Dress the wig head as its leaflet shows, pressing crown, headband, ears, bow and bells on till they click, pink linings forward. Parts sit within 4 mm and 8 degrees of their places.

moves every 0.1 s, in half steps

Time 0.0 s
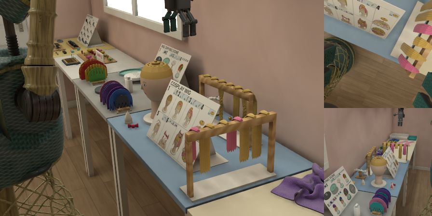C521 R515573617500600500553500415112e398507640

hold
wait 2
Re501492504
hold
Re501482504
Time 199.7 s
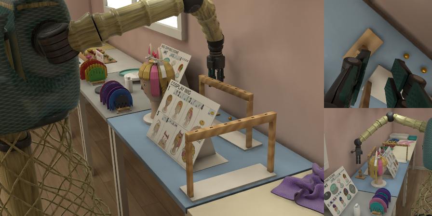C521 R567669750501600502569501428034e527546653

R549608458496556500500e509562509
R540608450498558502500
R532600452500554502500
R526592455500548502500
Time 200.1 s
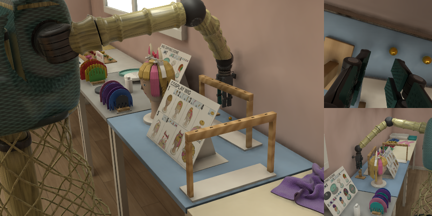C521 R575691740500600500535500406034e529560655

R518570468500536500500
R510548481498522500500e502532502
R503524492
R500506496500502498500
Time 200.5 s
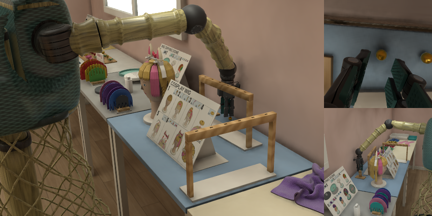C521 R577700736500600500521500402034e530567655

R498498500
R498498500500500500500
hold
hold
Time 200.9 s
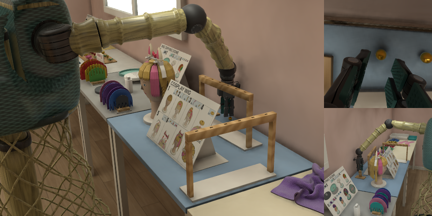C521 R577700736500600500521500402034e530567655

R500514500
R500526500
R500532500
R500528500
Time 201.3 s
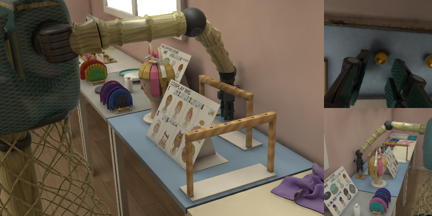C521 R577705736500600500521500402034e530570656

R500516500
R500506500
hold
R498502500
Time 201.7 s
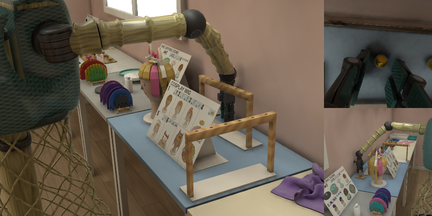C521 R578707736500600500521500402034e529572657

R498500500500500500466
hold
hold
R500500500
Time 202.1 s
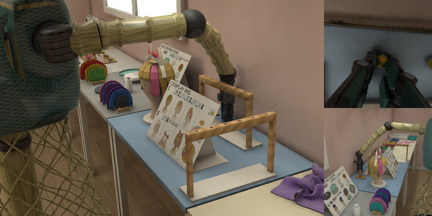C521 R577707736500600500521500402017e529572657

hold
hold
hold
R500474500
R498448502e502462484
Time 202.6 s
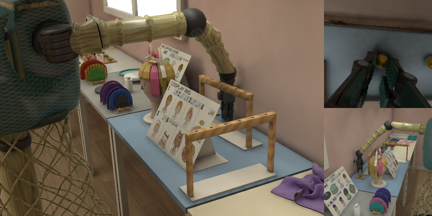C521 R578704736500600500521500402017e529571657

R498418502e502444480
R494404501e499432478
R492392503e497424477
R487392505e493424477
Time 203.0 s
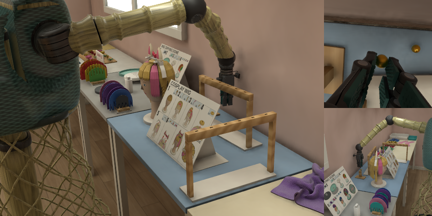C521 R576683736501600500521500402017e529556652

R481388506e491424477
R473388507e487422476
R461384507500498502500e483416478
R451382508e479416477
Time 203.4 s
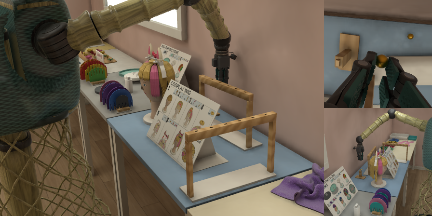C521 R569659737500600501522501402017e526538646

R439386509498496502500e475418477
R429392507e470418478
R419400502498496502500e469420476
R411404499500496502500e465420472
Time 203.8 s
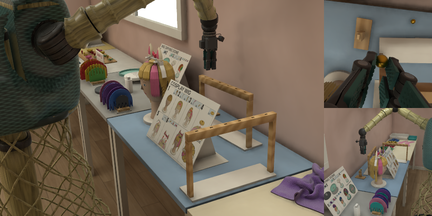C521 R554636738501600500524500403017e520520641

R406410495500494502500e463424469
R402414490498494502500e464428467
R399418484498494502500e462432465
R397422482498494502500e460436463
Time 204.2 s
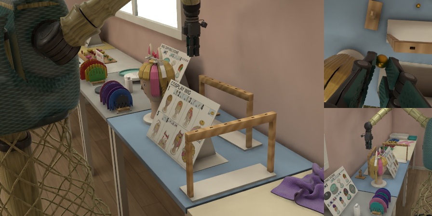C521 R533618736501600500528500404017e512504634

R396424479500492502500e458440463
R396426479500490502500e460442463
R392434481498488502500e459448469
R387444484498488502500e460454477
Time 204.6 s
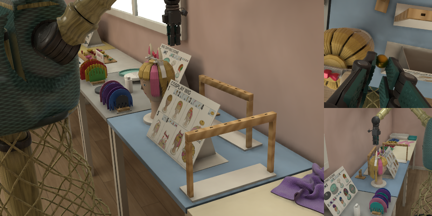C521 R510603732501600500536500407017e502491626

R389464488498490502500e465462488
R394484493500492502500e469468502
R414516498e482484518
R439538503500498502500
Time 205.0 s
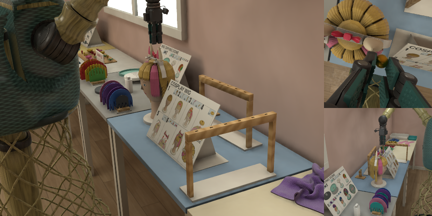C521 R490602730501600500540500408017e495484626

R465548504
R481546504500498502500
R490542503e511514526
R494540503e513516524
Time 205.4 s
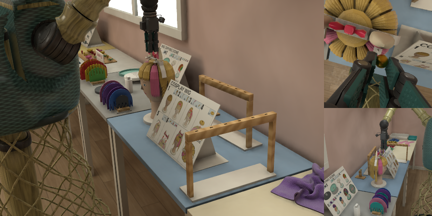C521 R486611731500600500541499409017e496485633

R498538504
R500534504
R498520502
hold
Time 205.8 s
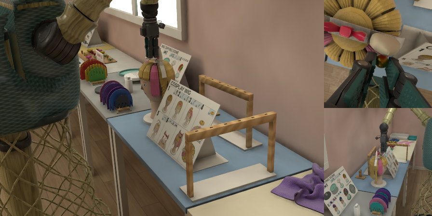C521 R486618732500600500541500409017e498487637

hold
hold
R500510502
R499520506
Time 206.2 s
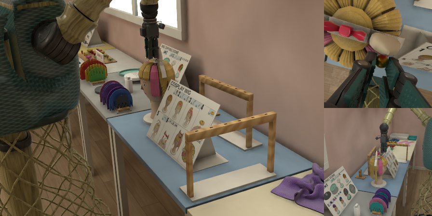C521 R486619732500600500541500409017e498487638

R497520506
R500512502
R500508498
R498508498
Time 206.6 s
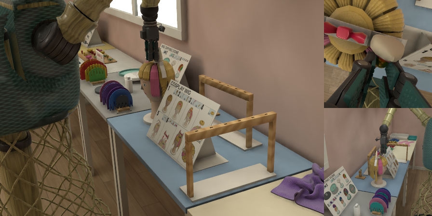C521 R486622732500600500541500409017e498488640

hold
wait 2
R500500500
hold
R500506502
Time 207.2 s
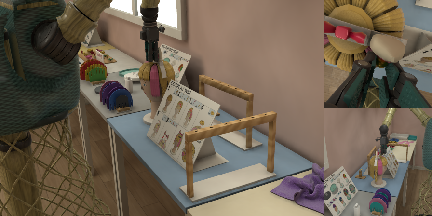C521 R486623732500600500541500409017e498488641

R500512502e505508507
R500514500e507510507
R500518500e507510507
R500518500498500502500
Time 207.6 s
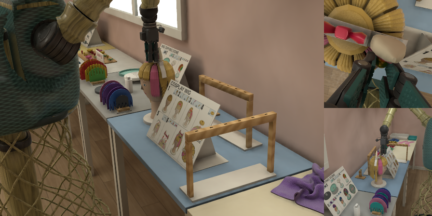C521 R485623732501600501541500409017e498489641

hold
hold
R500506500
R500498500
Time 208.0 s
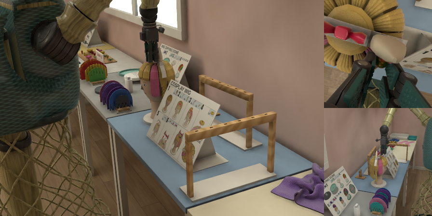C521 R485623732501600500541499409017e498489641

R500496500
hold
hold
hold
hold
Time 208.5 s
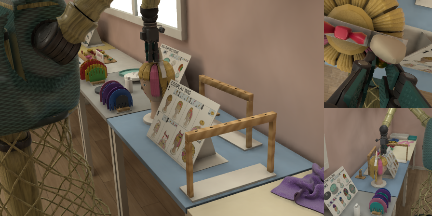C521 R486623732500600499541499409017e498489641

R500498500500500500511
R500496500
R500480500
R500462500e495490477
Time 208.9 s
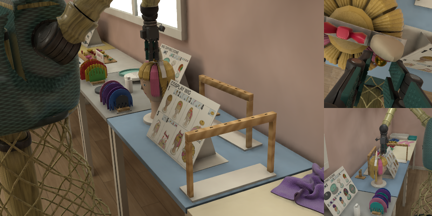C521 R486620732500600499541499409028e498488640

R500454500e495490473
R504452500500500500506e493488473
R510450503e493488473
R518450504e495492473
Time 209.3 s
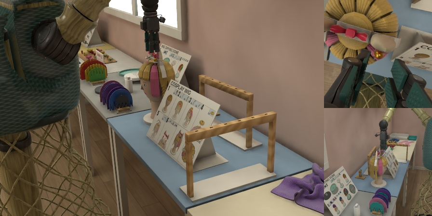C521 R487610732500600499541499409034e496486634

R534448504500502500500e500496470
R554450505e508502471
R584466506500506500500e519514478
R608490507500510500500e527526489
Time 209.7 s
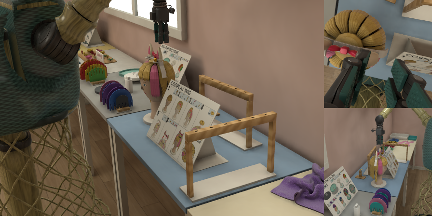C521 R501601733500600500537500407034e498486628

R618520506500514500500e532536500
R619544502500518500500e535542508
R613560498500522498500e537546515
R609568497500524498500e536546518
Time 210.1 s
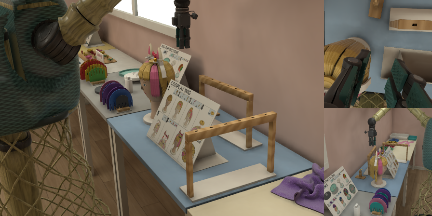C521 R526610733499600499524500403034e506495629

R605574495500524498500e536550520
R604576492500524498500e536554518
R602578486500522498500
R601576480502520498500
